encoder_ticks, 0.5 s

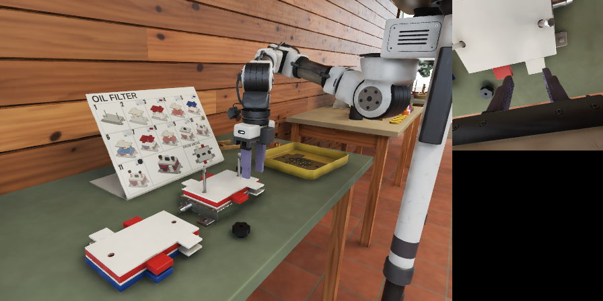R joints 17 105 -88 135 102 -81 117, 452 264 96, 0 0 -100, 0 -100 0, 50. Torso joints 591. Base. Camera 96 832 346, 59 -76 -29, -79 -62 2
2246,3245,1051,3582,3214,1127,3379,50,591,0,0,2048

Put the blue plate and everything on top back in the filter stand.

1996,3258,1011,3352,3237,1113,3392,50,590,0,0,2048
